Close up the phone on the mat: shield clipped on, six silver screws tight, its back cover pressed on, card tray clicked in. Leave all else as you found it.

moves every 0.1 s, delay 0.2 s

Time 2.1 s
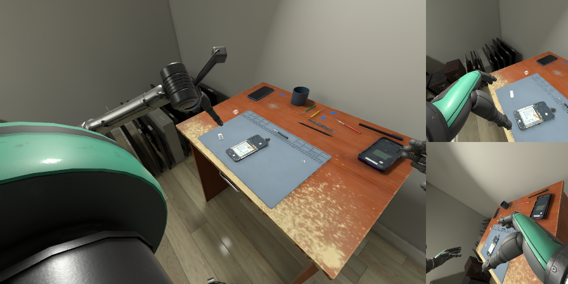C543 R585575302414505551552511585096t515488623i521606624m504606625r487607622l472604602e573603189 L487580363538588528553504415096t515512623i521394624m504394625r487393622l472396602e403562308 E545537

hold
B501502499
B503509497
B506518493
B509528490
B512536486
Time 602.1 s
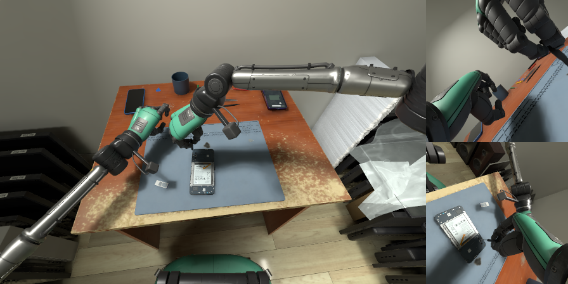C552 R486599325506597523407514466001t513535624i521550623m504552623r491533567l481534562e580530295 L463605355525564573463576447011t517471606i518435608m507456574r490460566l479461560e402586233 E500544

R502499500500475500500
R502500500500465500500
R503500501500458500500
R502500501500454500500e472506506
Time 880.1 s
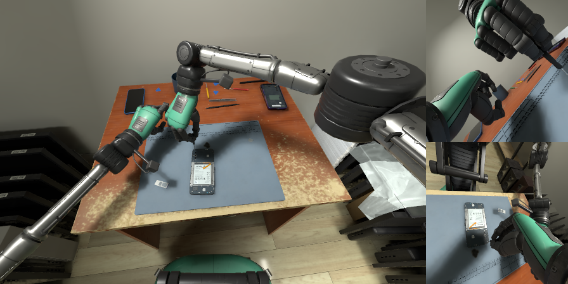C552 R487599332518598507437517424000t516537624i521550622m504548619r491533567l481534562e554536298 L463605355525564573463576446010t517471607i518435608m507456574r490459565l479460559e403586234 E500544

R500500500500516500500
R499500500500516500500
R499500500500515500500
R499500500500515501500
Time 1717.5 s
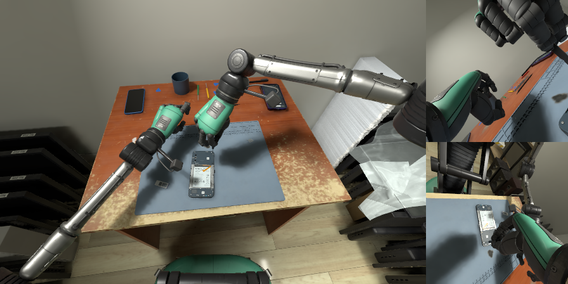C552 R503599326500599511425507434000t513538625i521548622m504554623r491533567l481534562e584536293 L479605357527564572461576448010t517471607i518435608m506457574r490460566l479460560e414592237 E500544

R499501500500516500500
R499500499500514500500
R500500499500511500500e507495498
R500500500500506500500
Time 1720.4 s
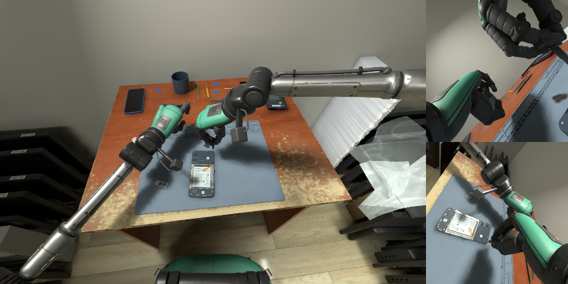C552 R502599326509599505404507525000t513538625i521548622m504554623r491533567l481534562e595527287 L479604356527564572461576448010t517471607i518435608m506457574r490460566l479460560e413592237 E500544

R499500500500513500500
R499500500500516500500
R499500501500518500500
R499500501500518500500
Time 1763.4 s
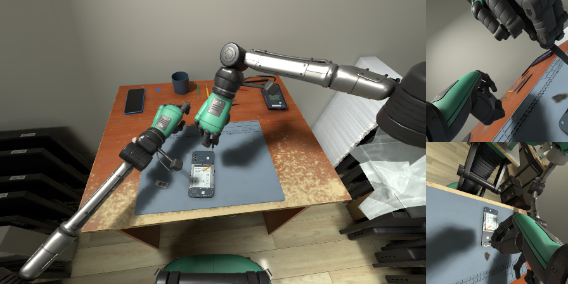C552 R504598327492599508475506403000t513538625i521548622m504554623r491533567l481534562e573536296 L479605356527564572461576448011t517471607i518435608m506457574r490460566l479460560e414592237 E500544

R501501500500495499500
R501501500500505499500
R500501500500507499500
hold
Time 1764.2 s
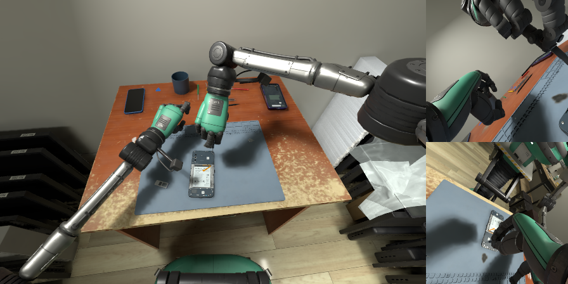C552 R504598327493599508480506402000t513538625i521548622m504554623r491533567l481534562e570536297 L479604356527564572461576448011t517471607i518435608m506457574r490460566l479460560e413592237 E500544

R500500500500502500500
R500500500500504500500
hold
hold
R501499499500502500500
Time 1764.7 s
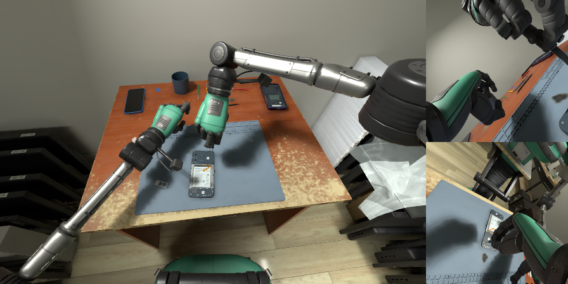C552 R504598327493599508476506403000t513538625i521548622m504554623r491533567l481534562e571536296 L479604356527564572461576448011t517471607i518435608m506457574r490460566l479460560e414592237 E500544

R501499499500504500500e504496499
hold
R500500500
hold
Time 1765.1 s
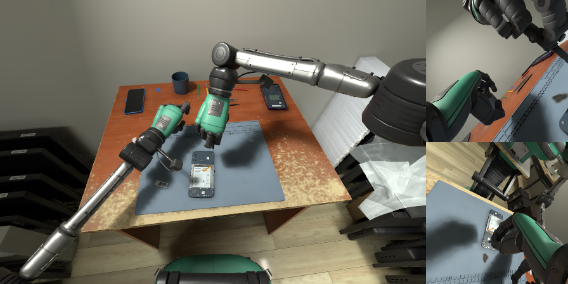C552 R504598327493599508473506404000t513538625i521548622m504554623r491533567l481534562e572535296 L479604356527564572461576448011t517471607i518435608m506457574r490460566l479460560e414591237 E500544

hold
hold
R500499500
hold
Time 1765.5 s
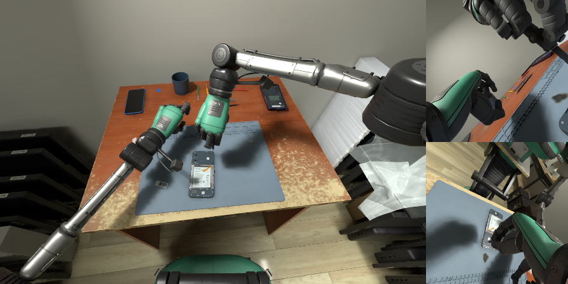C552 R504599327493599508473506404000t513538625i521548622m504554623r491533567l481534562e572536296 L479605357527564572461576448011t517471607i518435608m506457574r490460566l479460560e414592237 E500544

hold
R500500500
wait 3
R500501500
hold
hold
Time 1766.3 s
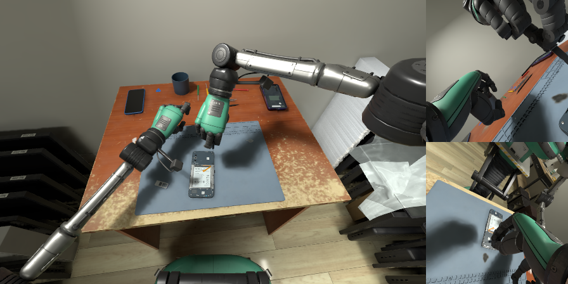C552 R504599327493599508473506404000t513538625i521548622m504554623r491533567l481534562e572536296 L479605357527564572461576448011t517471607i518435608m506457574r490460566l479460560e414592237 E500544

hold
R500499500
hold
R500498499500501500500
R500499499500503500500
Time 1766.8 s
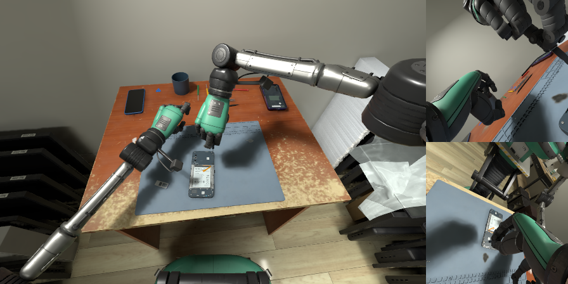C552 R504599328493599508473506404000t513538625i521548622m504554623r491533567l481534562e572536296 L479605357527564572461576448011t517471607i518435608m506457574r490460566l479460560e414592237 E500544

R500499500500504500500
R500500500500504500500
hold
R500500499
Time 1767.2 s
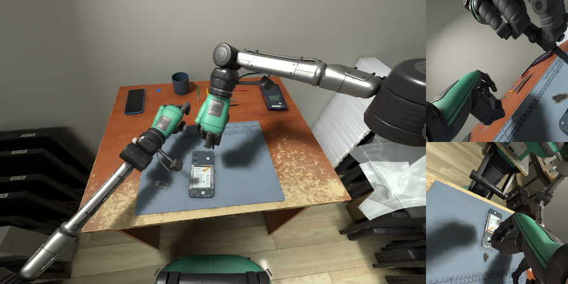C552 R504599328494599509469506405000t513538625i521548622m504554623r491533567l481534562e573536296 L479605357527564572461576448011t517471607i518435608m506457574r490460566l479460560e414592237 E500544

hold
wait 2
R500500500500502500500
R500500500500504500500
hold
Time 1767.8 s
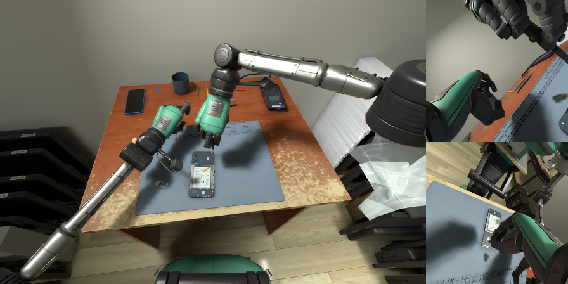C552 R504599327494599509468506405000t513538625i521548622m504554623r491533567l481534562e573536296 L479605357527564572461576448011t517471607i518435608m506457574r490460566l479460560e414592237 E500544

hold
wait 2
R500500500
hold
hold
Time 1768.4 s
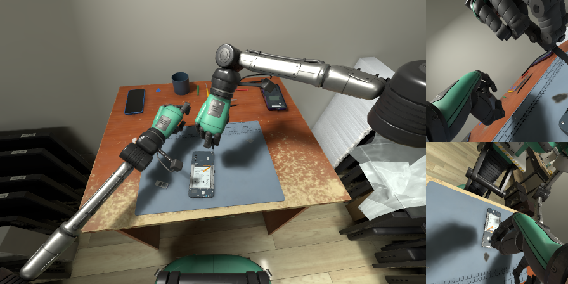C552 R504599327494599509465506407000t513538625i521548622m504554623r491533567l481534562e574536296 L479605357527564572461576448011t517471607i518435608m506457574r490460566l479460560e414592237 E500544

hold
R500501500
hold
R500501500500501500500
R500500499500504500500
R500500499500508500500
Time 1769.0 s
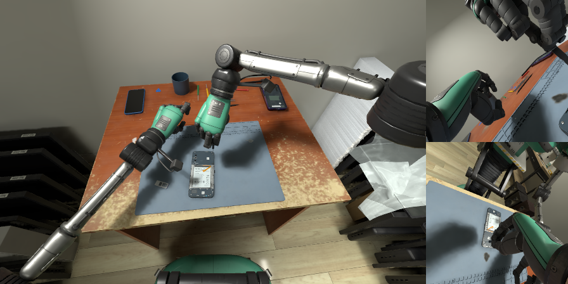C552 R504599327494599509464506407000t513538625i521548622m504554623r491533567l481534562e574537296 L479605357527564572461576448011t517471607i518435608m506457574r490460566l479460560e414592237 E500544

R500501499500511500500
R500501499500514500500
R500500499500515500500
R499500499500516500500e513497497
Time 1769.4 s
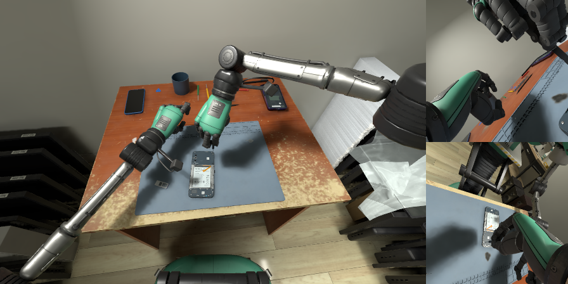C552 R504599327495599510452506413000t513538625i521548622m504554623r491533567l481534562e577537295 L479605357527564572461576448011t517471607i518435608m506457574r490460566l479460560e414592237 E500544

R499500499500516500500
R499500499500515500500
R499500499500513500500
R500501500500510500500
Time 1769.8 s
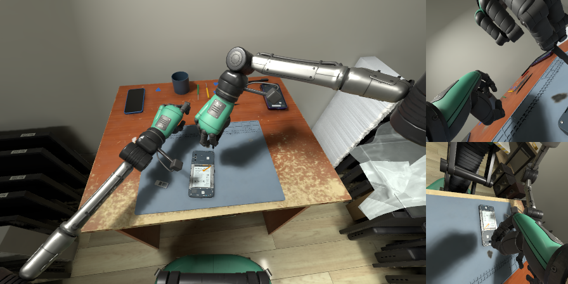C552 R503599327498599511434507425000t513538625i521548622m504554623r491533567l481534562e583536293 L479605356527564572461576448011t517471607i518435608m506457574r490460566l479460560e413592237 E500544

hold
R500500500500502500500
hold
hold
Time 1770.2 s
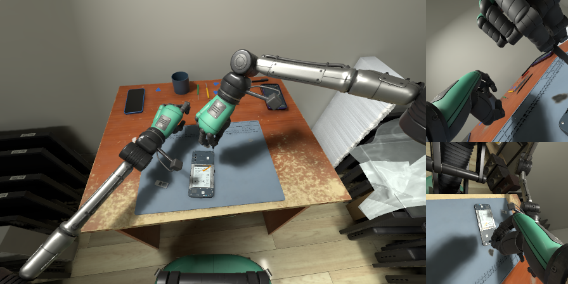C552 R503599327499599511427507432000t513538625i521548622m504554623r491533567l481534562e584536292 L479605356527564572461576448011t517471607i518435608m506457574r490460566l479460560e413592237 E500544

hold
R500501500500504500500
R500501499500509500500
R499501499499515500500
R499500499499518500500e511495495
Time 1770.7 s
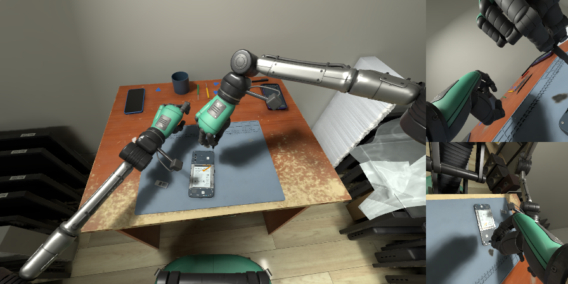C552 R503599326500599511423507436000t513538625i521548622m504554623r491533567l481534562e586536292 L479605356527564572461576448011t517471607i518435608m506457574r490460566l479460560e414592237 E500544

R499500500500519500500
R499500499500519500500
R499501499500519500500
R498500499500519500500
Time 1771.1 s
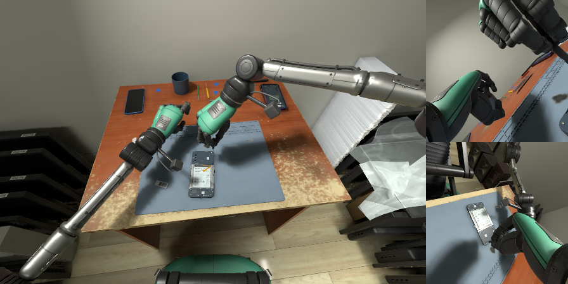C552 R503599326502599510411507454000t513538625i521548622m504554623r491533567l481534562e590534290 L479605357527564572461576448011t517471607i518435608m506457574r490460566l479460560e414592237 E500544

R498500500500519500500
R498500500500519500500e507491497
R499500500500520500500
R499501500500519500500
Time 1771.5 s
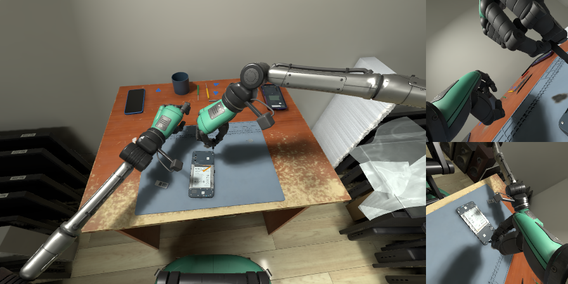C552 R502599326505599509402507483000t513538625i521548622m504554623r491533567l481534562e593532288 L479605357527564572461576448011t517471607i518435608m506457574r490460566l479460560e414592237 E500544

R499501500500516500500
R499500500500513500500
R500500500
R500500500500503500500
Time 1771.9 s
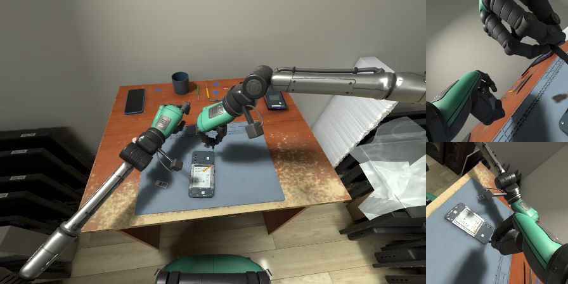C552 R502599326507599508400507504000t513538625i521548622m504554623r491533567l481534562e595529288 L479605356527564572461576448011t517471607i518435608m506457574r490460566l479460560e414592237 E500544

R500501500
hold
hold
R500500500500504500500
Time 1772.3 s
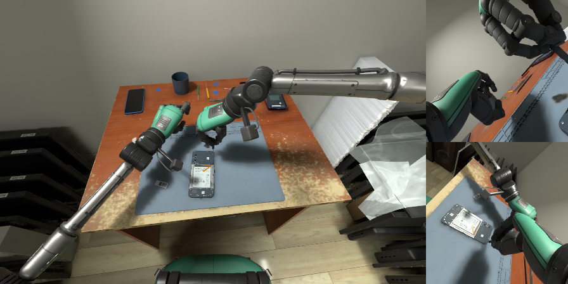C552 R502599326507599507401507509000t513538625i521548622m504554623r491533567l481534562e595529287 L479605356527564572461576448011t517471607i518435608m506457574r490460566l479460560e414592237 E500544

R499501500500509500500
R499501500499514500500e499491501
R499500500499517499500
R499500501500519499500
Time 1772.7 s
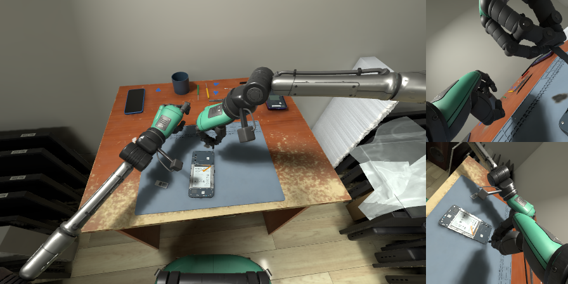C552 R502599326508599506402507519000t513538625i521548622m504554623r491533567l481534562e595527287 L479605356527564572461576448011t517471607i518435608m506457574r490460566l479460560e414592237 E500544

R499500501500520500500
R499501500500520500500
R499501500500519500500
R499501501500519499500
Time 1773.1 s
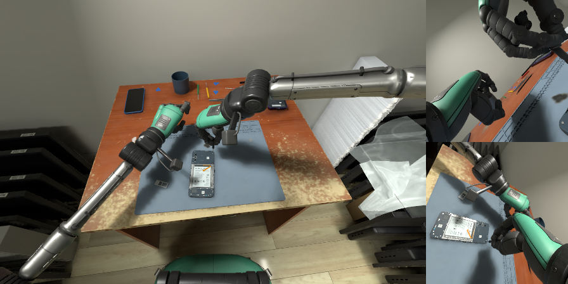C553 R501599326510599504411507545000t513538625i521548622m504554623r491533567l481534562e595524288 L479604356527564572461576448011t517471607i518435608m506457574r490460566l479460560e414592237 E500544

R499500501500520500500
R499500501500520500500
R499501501500519500500e492501504
R499501501500516500500
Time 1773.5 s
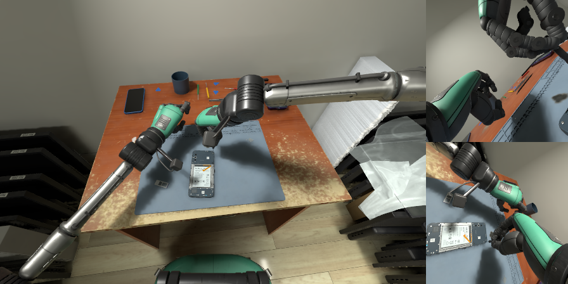C553 R501599326511599501426507567000t513538625i521548622m504554623r491533567l481534562e593525289 L479604356527564572461576448011t517471607i518435608m506457574r490460566l479460560e413592237 E500544

R499500501500513500500
hold
hold
hold
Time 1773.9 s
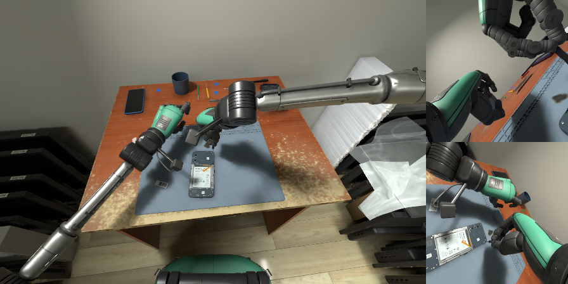C552 R501599327510599499439507579000t513538625i521548622m504554623r491533567l481534562e591526290 L479605357527564572461576448011t517471607i518435608m506457574r490460566l479460560e414592237 E500544

R500501500500505499500
R500501500499510499500
R500501501499515500500
R500501501500517500500
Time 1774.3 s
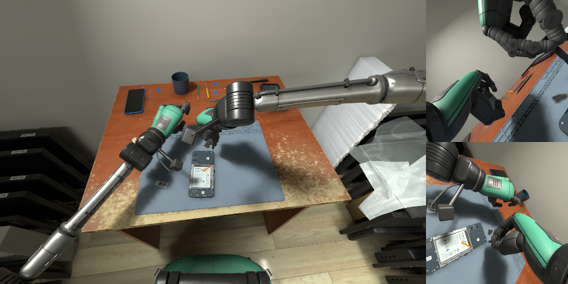C552 R501599327511599497447508584000t513538625i521548622m504554623r491533567l481534562e590526291 L479605356527564572461576448011t517471607i518435608m506457574r490460566l479460560e414592237 E500544

R500501501500519500500
R500501501500519500500e487500506
R500501501500520500500
R500501501500520499500
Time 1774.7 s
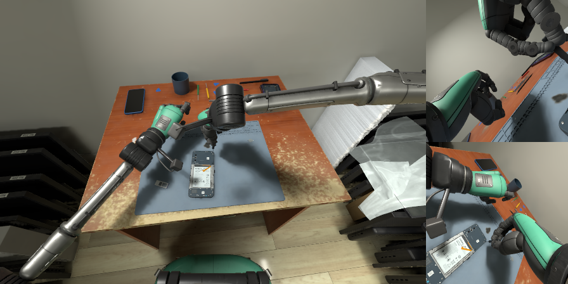C552 R501599327510599495467508594000t513538625i521548622m504554623r491533567l481534562e586527292 L479605356527564572461576448011t517471607i518435608m506457574r490460566l479460560e414592237 E500544

R499501501499519499500
R500501501499519500500
R500501501500519500500
R501501501500519500500
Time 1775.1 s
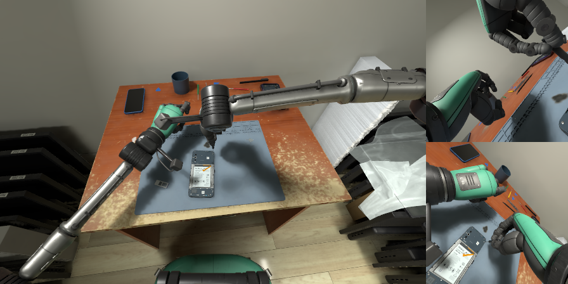C552 R501599328508599492493508599000t513538625i521548622m504554623r491533567l481534562e581528294 L479604356527564572461576448011t517471607i518435608m506457574r490460566l479460560e413592237 E500544

R500501501499517499500
R500501500499513499500e489500503
R500501500500508500500
R500501500500503500500
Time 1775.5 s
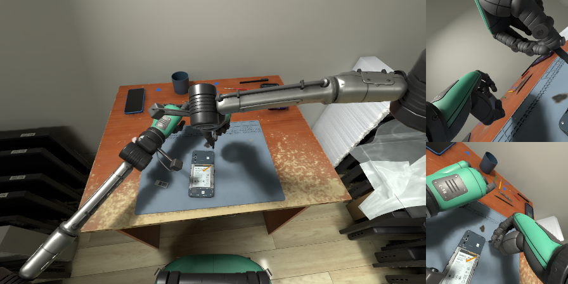C552 R501599328507599490516508598000t513538625i521548622m504554623r491533567l481534562e576530296 L479604356527564572461576448011t517471607i518435608m506457574r490460566l479460560e413592237 E500544

hold
hold
R501501500500504500500
R501501500500509500500
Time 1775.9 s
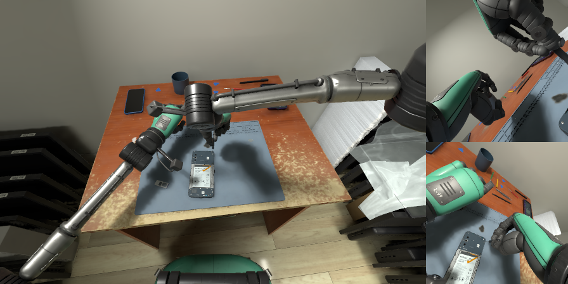C552 R500599328507599490519508598000t513538625i521548622m504554623r491533567l481534562e575529296 L479605357527564572461576448011t517471607i518435608m506457574r490460566l479460560e414592237 E500544

R500501501499513500500
R500501501499516500500
R500501501500518500500
R500501500500519499500
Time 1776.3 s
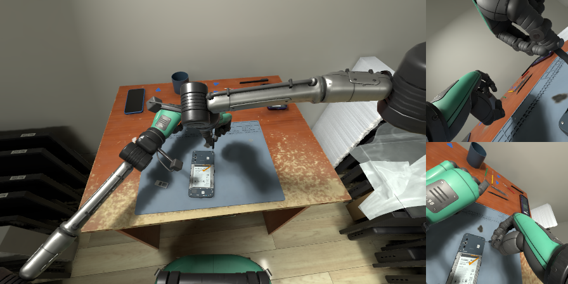C552 R501599329504599489538508592000t513538625i521548622m504554623r491533567l481534562e572531297 L479605356527564572461576448011t517471607i518435608m506457574r490460566l479460560e413592237 E500544

R501501500499518499500e486503502
R501501501499518500500
R501501501500518500500
R501501500500519500500
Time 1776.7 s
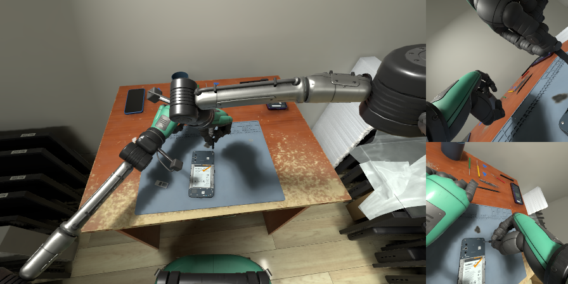C552 R501599329502599488557508582000t513538625i521548622m504554623r491533567l481534562e567532298 L479604357527564572461576448011t517471607i518435608m506457574r490460566l479460560e414592237 E500544

R501501500499519500500
R501501500499518500500e489503501
R501501501499518500500e489497501
R501501500500518499500e489493501
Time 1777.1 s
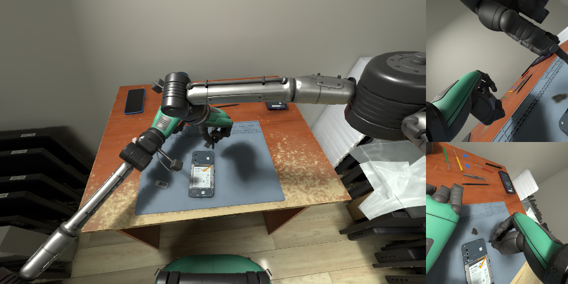C552 R501599329499599488576509564000t513538625i521548622m504554623r491533567l481534562e563535298 L479605357527564572461576448011t517471607i518435608m506457574r490460566l479460560e414592237 E500544

R501501500500518499500e488491501
R501501500500518500500e490491501
R501501501499516500500
R501501500499512500500
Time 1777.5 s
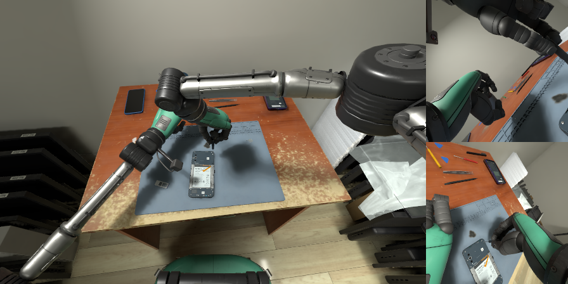C552 R502599330497599489590508543000t513538625i521548622m504554623r491533567l481534562e559532298 L479605357527564572461576448011t517471607i518435608m506457574r490460566l479460560e414592237 E500544

R501501500499507500500
R500501500
hold
hold
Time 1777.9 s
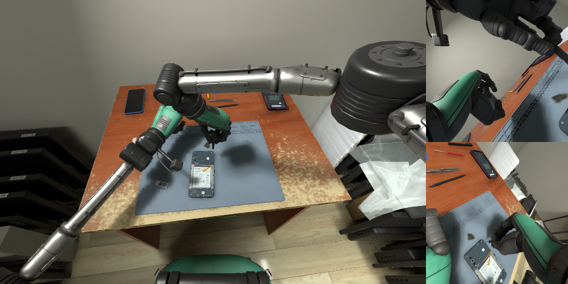C552 R502599330495599488594508532000t513538625i521548622m504554623r491533567l481534562e557532298 L479605357527564572461576448011t517471607i518435608m506457574r490460566l479460560e414592237 E500544

hold
R500500500500501500500
R500498500
R500498500501497500500
R500498499501491500500
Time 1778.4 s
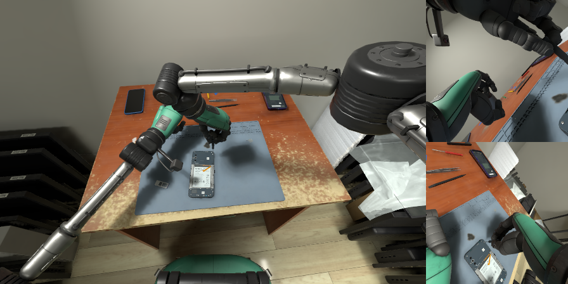C552 R502599330495599488595508531000t513538625i521548622m504554623r491533567l481534562e557532298 L479605357527564572461576448011t517471607i518435608m506457574r490460566l479460560e414592237 E500544

R499498499500481501500
R498498499500470501500e514487500
R497498499501456501500
R497499498501447500500
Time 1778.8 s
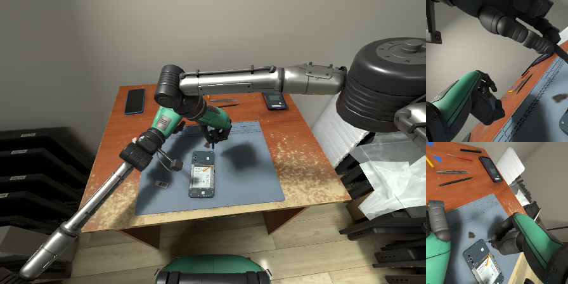C552 R501598329498599488580509559000t513538625i521548622m504554623r491533567l481534562e560530298 L479605357527564572461576448011t517471607i518435608m506457574r490460566l479460560e414592237 E500544

R498500497501442500500e535484495
R499500496501441500500
R499499496500441501500e542487489
R499499496500441501500e541490487
